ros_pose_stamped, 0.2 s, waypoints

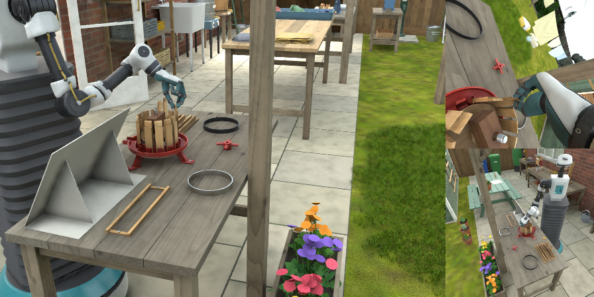R 390 -401 979, -14 -31 -94, 86 -50 4, 2, tips 14 38 125, 23 54 126, 6 55 125, -10 42 58, -22 41 52. Base. Camera -606 -1721 1509, 63 67 -40, 72 -69 -1
pose: {position: {x: 0.3899, y: -0.4014, z: 0.9787}, orientation: {x: 0.855, y: 0.489, z: -0.139, w: 0.101}}
gripper: {position: 0.0018}
thumb: {thumb_x: 0.0142, thumb_y: 0.0379, thumb_z: 0.1247}
index: {index_x: 0.0231, index_y: 0.0540, index_z: 0.1258}
middle: {middle_x: 0.0062, middle_y: 0.0553, middle_z: 0.1254}
ring: {ring_x: -0.0097, ring_y: 0.0423, ring_z: 0.0576}
little: {little_x: -0.0217, little_y: 0.0408, little_z: 0.0524}
base: {forward: 0.0000, left: 0.0000, turn_left: 0.000}

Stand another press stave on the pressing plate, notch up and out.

pose: {position: {x: 0.3898, y: -0.4014, z: 0.9786}, orientation: {x: 0.857, y: 0.487, z: -0.138, w: 0.101}}
gripper: {position: 0.0005}
thumb: {thumb_x: 0.0157, thumb_y: 0.0470, thumb_z: 0.1214}
index: {index_x: 0.0220, index_y: 0.0485, index_z: 0.1238}
middle: {middle_x: 0.0057, middle_y: 0.0509, middle_z: 0.1235}
ring: {ring_x: -0.0099, ring_y: 0.0416, ring_z: 0.0575}
little: {little_x: -0.0210, little_y: 0.0400, little_z: 0.0531}
base: {forward: 0.0000, left: -0.0001, turn_left: 0.000}
